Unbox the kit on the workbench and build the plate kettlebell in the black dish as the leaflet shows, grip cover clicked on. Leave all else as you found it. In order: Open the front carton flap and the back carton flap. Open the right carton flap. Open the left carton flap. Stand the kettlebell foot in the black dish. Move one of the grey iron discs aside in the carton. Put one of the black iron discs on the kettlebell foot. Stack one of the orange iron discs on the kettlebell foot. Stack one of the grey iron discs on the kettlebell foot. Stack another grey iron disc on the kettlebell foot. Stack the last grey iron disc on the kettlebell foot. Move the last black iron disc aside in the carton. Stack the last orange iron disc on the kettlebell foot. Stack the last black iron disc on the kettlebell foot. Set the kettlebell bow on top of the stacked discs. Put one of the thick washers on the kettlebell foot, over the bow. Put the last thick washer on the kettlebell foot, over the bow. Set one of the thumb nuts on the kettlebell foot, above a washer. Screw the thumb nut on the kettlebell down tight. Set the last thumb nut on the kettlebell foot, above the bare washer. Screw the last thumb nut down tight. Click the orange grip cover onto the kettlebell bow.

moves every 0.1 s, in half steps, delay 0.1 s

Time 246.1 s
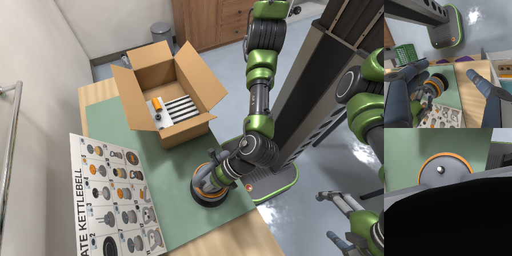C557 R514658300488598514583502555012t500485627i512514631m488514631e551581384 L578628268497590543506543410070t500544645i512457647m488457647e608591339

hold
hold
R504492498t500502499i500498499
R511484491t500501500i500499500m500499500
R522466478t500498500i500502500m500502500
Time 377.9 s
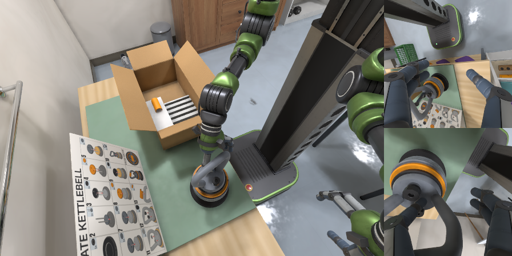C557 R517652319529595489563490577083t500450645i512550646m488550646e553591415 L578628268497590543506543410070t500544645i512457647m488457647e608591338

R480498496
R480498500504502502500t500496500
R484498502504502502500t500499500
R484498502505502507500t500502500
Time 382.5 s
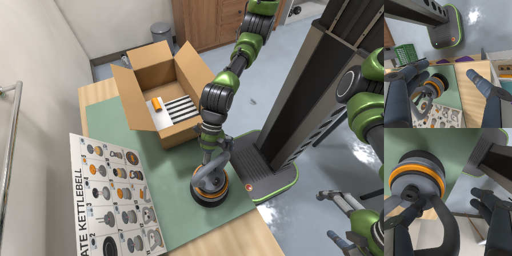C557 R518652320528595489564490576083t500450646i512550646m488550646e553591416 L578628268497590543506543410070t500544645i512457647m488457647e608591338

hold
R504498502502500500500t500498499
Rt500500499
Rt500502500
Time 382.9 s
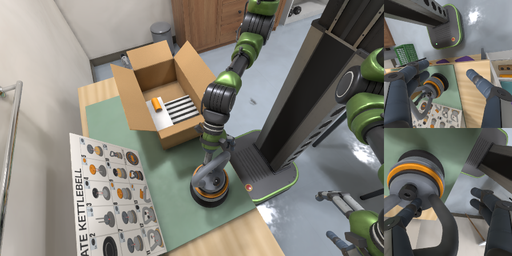C557 R519652320527596490564490576092t500441645i512550646m488550646e554591416 L578628268497590543506543410070t500544645i512457647m488457647e608591338

R502500502t500504500
Rt500506501
Rt500506501
R504500502
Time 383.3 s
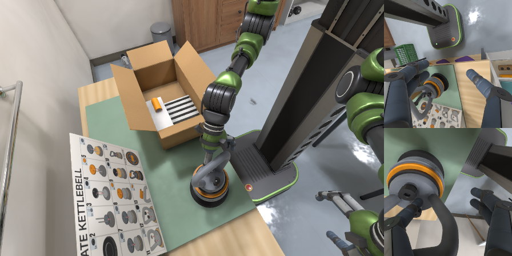C557 R519652320527596490564490576088t500445645i512550646m488550646e554591416 L578628268497590543506543410070t500544645i512457647m488457647e608591338

hold
hold
R502500502
hold
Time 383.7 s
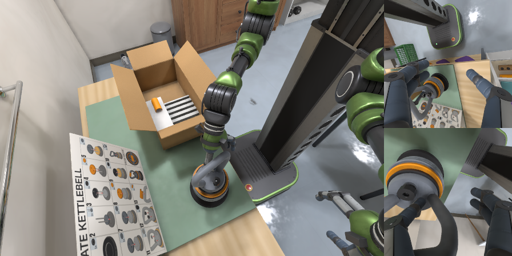C557 R519652320527596490564490576084t500448645i512550646m488550646e554591416 L578628268497590543506543410070t500544645i512457647m488457647e608591338

hold
R500500502
R496500500498500500500
R490498497498500498500
R488498497496500498500
R486498495
R486500495496500498500
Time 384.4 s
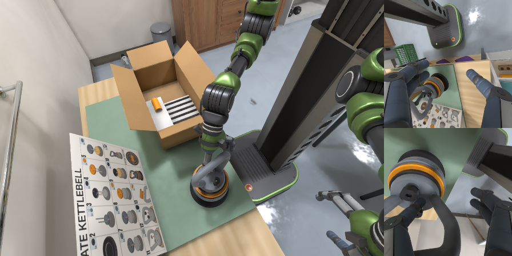C557 R518652319528595489564490576084t500449645i512550646m488550646e553591415 L578628268497590543506543410070t500544645i512457647m488457647e608591339

R486500495
R484500494
R482500494498502500500t500495499
R480500494500502500500t500492499
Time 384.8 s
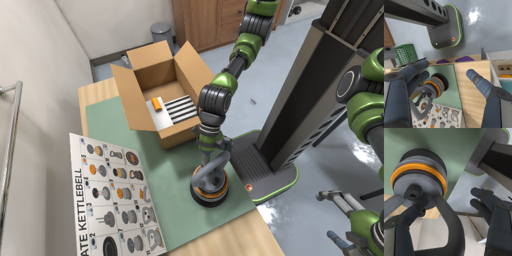C557 R517652318529595488563490577078t500454646i512550646m488550646e552591414 L578628268497590543506543410070t500544645i512457647m488457647e608591338

R478498496502502502500t500490499
R476498496504502504500t500487499
R500500502498500500500t500484499
Rt500482499
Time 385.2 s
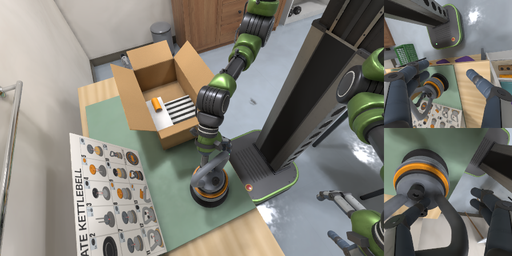C557 R516652318529595488563490577075t500458645i512550646m488550646e551591413 L578628268497590543506543410070t500544645i512457647m488457647e608591338

Rt500481499
Rt500483498
Rt500484498
hold
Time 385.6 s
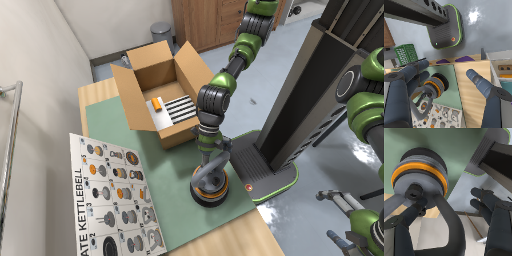C557 R516652318530595487563491577081t500451646i512550646m488550646e552591414 L578628268497590543506543410070t500544645i512457647m488457647e608591338

R492500497500504500500t500485498
R499496494502506500500
R505494490502506502500
R498492484
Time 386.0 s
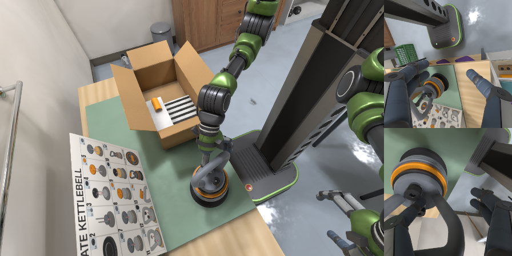C557 R517652318530595487563491577083t500449646i512550646m488550646e552591415 L578628268497590543506543410070t500544645i512457647m488457647e608591338

R486494483504504502500t500496499
R471496487506502505500t500508501
R463496492511500509500t500512501
R460496500515500514500t500510501
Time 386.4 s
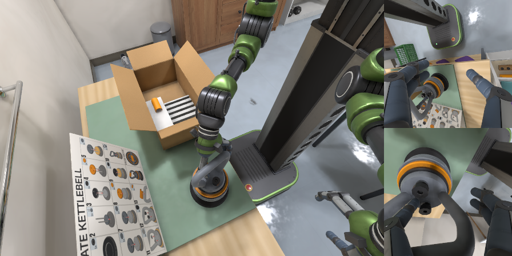C557 R515652315528595488565490575094t500438644i512550646m488550646e551590412 L577628268497590543506543410070t500544645i512457647m488457647e608591338

R461496504519500516500
R471496505515500514500
hold
R494498503
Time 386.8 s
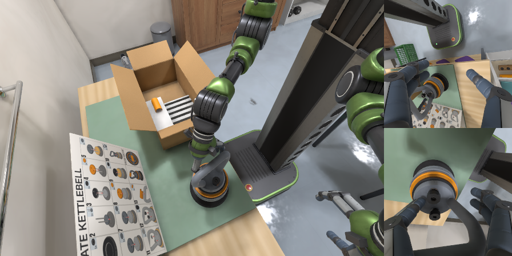C557 R508651316521598497566488574085t500448645i512550646m488550646e549589407 L578628268497590543506543410070t500544645i512457647m488457647e608591339

R500498504
hold
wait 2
R496500500496500502500t500503500i500497500m500497500
R492502497492500501500t500506500i500494500m500495500
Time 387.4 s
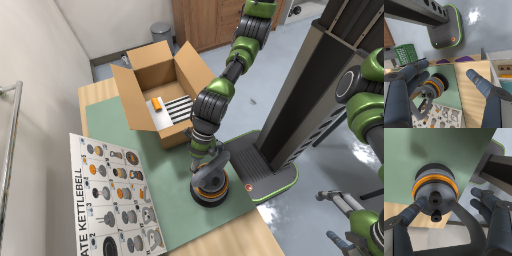C557 R507651316519598498566488574084t500448645i512550646m488550646e548589406 L578628268497590543506543410070t500544645i512457647m488457647e608591339

R488504495490498503500t500506500m500495500
R488504495490498503500t500506500i500494500m500495500
R490504495490498503500t500506500i500494500m500495500
R494504495490498503500t500505500i500495500m500495500
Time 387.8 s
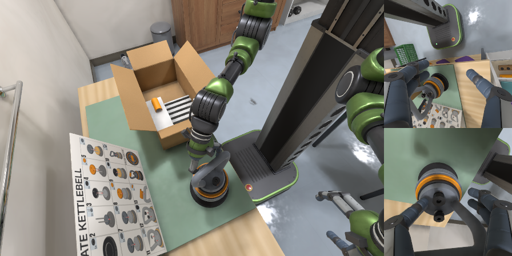C557 R506652315518598494566493575073t500455645i512544646m488545646e548589407 L578628268497590543506543410070t500544645i512457647m488457647e608591339

R497502494492498503500t500505500i500495500m500495500
R497502494492498503500t500505500i500495500m500495500
R497502494t500505500i500495500m500495500
R498502496494498501500t500505500i500495500m500495500
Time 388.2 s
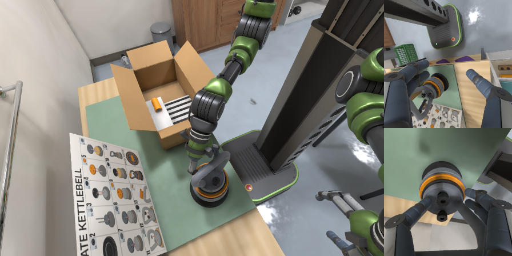C557 R505652313516598489565497576060t500461645i512538646m488539646e549589408 L578628268497590543506543410070t500544645i512457647m488457647e608591339

R499502494494500501500t500505500i500495500m500495500
R499500494492500501500t500505500i500495500m500495500
R499502494492500501500t500505500i500495500m500495500
R498502496492498503500t500505500i500495500m500495500
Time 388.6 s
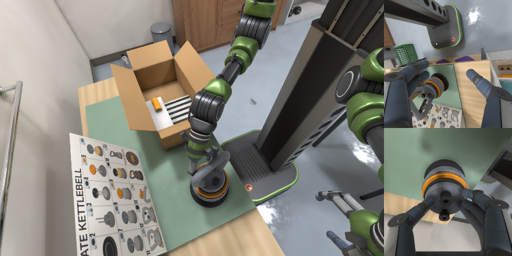C557 R504653312516598486565500576049t500467645i512532646m488533646e549590408 L578628268497590543506543410070t500544645i512457647m488457647e608591339

Rt500504500i500496500m500495500
R500500500t500504500i500496500m500495500
Rt500504500i500496500m500495500
Rt500504500i500496500m500495500
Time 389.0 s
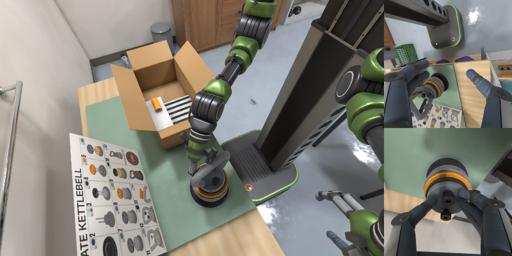C557 R504653311515597483564504577038t500472645i512527646m488527646e549590409 L578628268497590543506543410070t500544645i512457647m488457647e608591339

Rt500504500i500496500m500495500
Rt500504500i500496500m500495500
Rt500504500i500496500m500495500
Rt500504500i500496500m500495500
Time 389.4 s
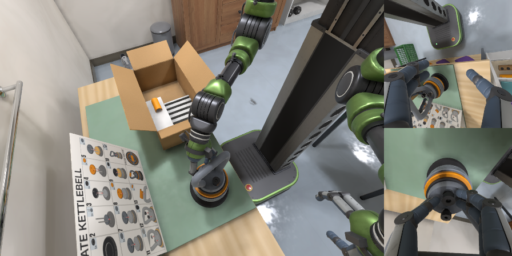C557 R504653311515597483564504577028t500477645i512522646m488521646e549590409 L578628268497590543506543410070t500544645i512457647m488457647e608591339

Rt500504500i500496500m500495500
Rt500499500i500496500m500499500
Rt500499500i500496500m500501500
Ri500496500
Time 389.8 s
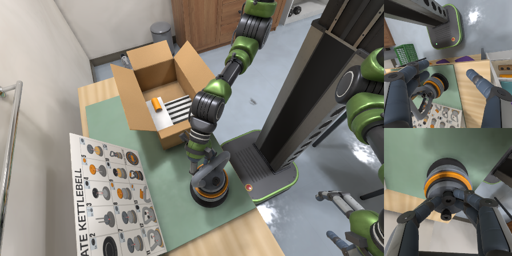C557 R504653311515597483564504577022t500479645i512518646m488519647e549590409 L578628268497590543506543410070t500544645i512457647m488457647e608591339

Rt500506498i500497499m500495498
R500498502500502500500t500516494i500489496m500486496
R500498502502510498500t500517493i500488495m500486495
R500498502502520496500t500518493i500486495m500485495
R500498502505528494500t500519492i500486494m500484494
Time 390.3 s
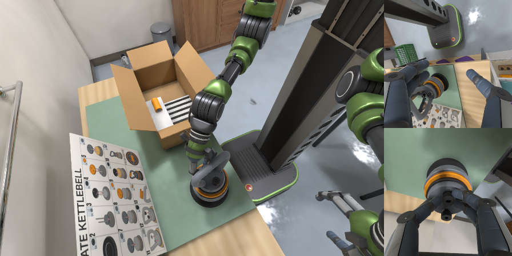C557 R504654311515597483566503575018t500481644i512516646m488517646e549590409 L578628268497590543506543410070t500544645i512457647m488457647e608591339

R502498502505534494500i500486494
R500496502505538494500t500521490i500484493m500481492
R500496502505540494500t500523489i500482492m500479491
R500496502505540494500t500526487i500480491m500477490
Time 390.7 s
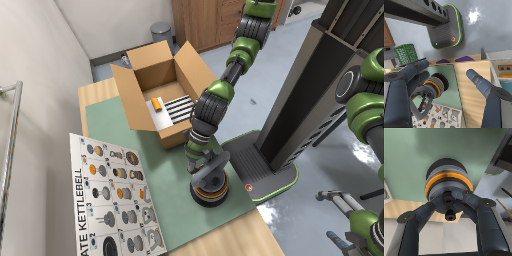C557 R503654311515597483579499561017t500482644i512515646m488517646e549590408 L578628268497590543506543410070t500544645i512457647m488457647e608591339

R500496502507538495500
R500496502505528494500t500525488
hold
hold
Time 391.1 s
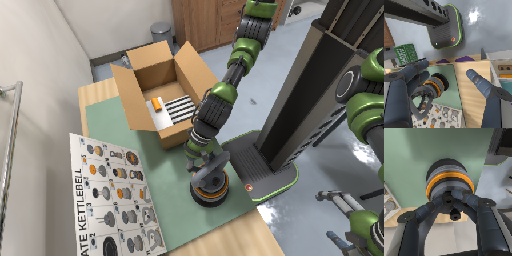C557 R503654311515597483589495546016t500483644i512515646m488517646e549589406 L578628268497590543506543410070t500544645i512457647m488457647e608591339

hold
hold
R502496502498492502500t500513495i500489496m500487495
R502496502498482504500t500499500i500499500m500499500
R502496502495476506500t500499500i500501500m500501500
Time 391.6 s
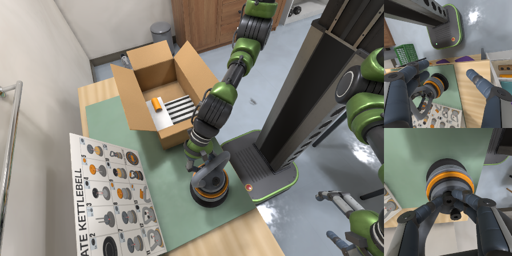C557 R503654311515597483588495547017t500482644i512515646m488518647e549589406 L578628268497590543506543410070t500544645i512457647m488457647e608591339

R502498502495472506500t500498500i500502500m500503500
R502498502495472506500t500497500i500503500m500503500
R502498502496470504500
R502498502496470504500i500502499
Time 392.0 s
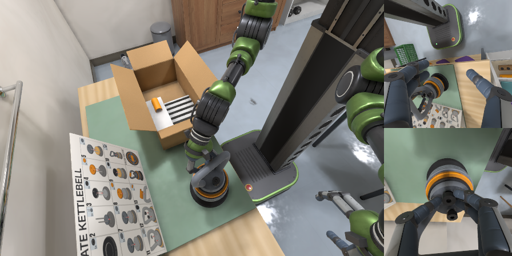C557 R503653311514597483580499560024t500479644i512519647m488521647e549589407 L578628268497590543506543410070t500544645i512457647m488457647e608591339

R502500502495470506500t500501500i500503499m500502499
R500500502495472506500t500499501i500503500m500502500
R502500502495474506500t500498501i500503501
R502498502496480504500m500501500
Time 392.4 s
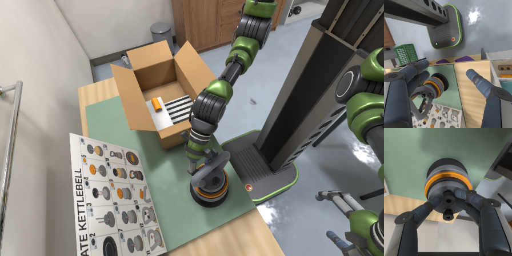C557 R504653311515597483569502572027t500478645i512522646m488523647e549590408 L578628268497590543506543410070t500544645i512457647m488457647e608591339

hold
hold
Rt500499500
hold
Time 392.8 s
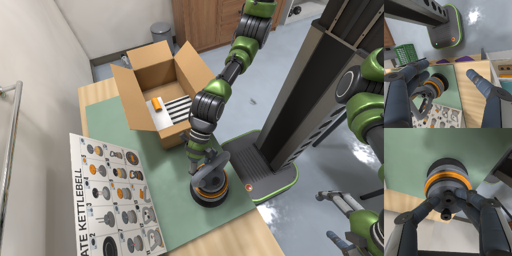C557 R504653311515597483564504577030t500476645i512523647m488523647e549590409 L578628268497590543506543410070t500544645i512457647m488457647e608591339

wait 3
R500498502
hold
hold
Rt500504500i500495500m500495500
R502498504
Rt500504500i500495500m500495500
Rt500504500i500495500m500495500
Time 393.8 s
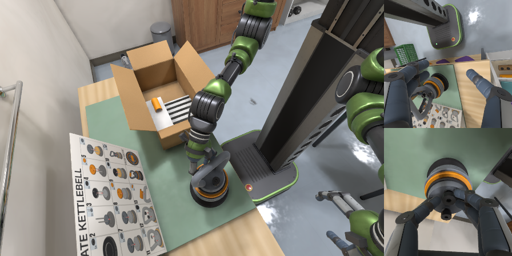C557 R503653311515597483564504577023t500479645i512519647m488520647e549590409 L578628268497590543506543410070t500544645i512457647m488457647e608591339

Rt500504500i500495500m500495500
Rt500499500i500494500m500500499
Rt500505498i500495498m500495498
R500498502502502498500t500517493i500488495m500487495
R500498500502510498500t500522491i500485493m500483494
R500498502502518496500t500520491
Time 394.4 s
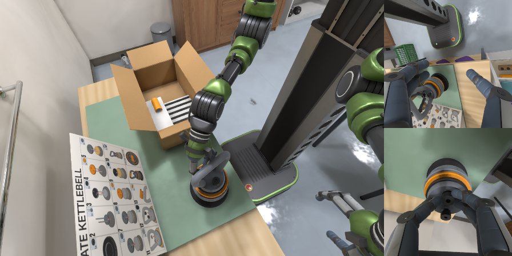C557 R504653311515597483564503576017t500481645i512515647m488517646e549590409 L578628268497590543506543410070t500544645i512457647m488457647e608591339

R500498502504528496500
R500498502505534494500t500520491i500484493m500482493
R500496502505538494500t500523489i500482492m500480492
R500496502505540492500t500525487i500481491m500478490
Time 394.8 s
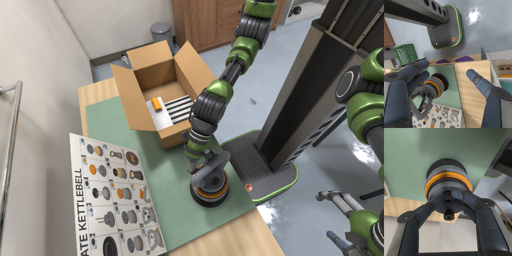C557 R503653311515597483575500566016t500482644i512514646m488517646e549590408 L578628268497590543506543410070t500544645i512457647m488457647e608591339

R500496502505540492500t500526487i500480491m500476490
R500496502507538495500
R500496502504528496500i500479490
hold
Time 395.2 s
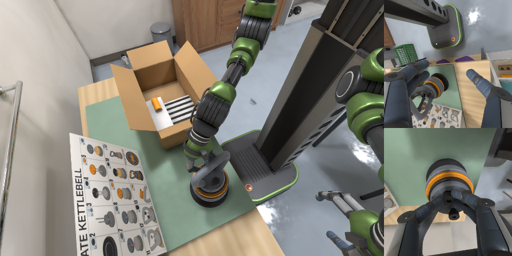C557 R503653311515597483587495549016t500483644i512514646m488518647e549589406 L578628268497590543506543410070t500544645i512457647m488457647e608591339

hold
R500496502500504500500
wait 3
R497492508t500513495i500489496m500487496
R491484513t500499500i500499500m500499500
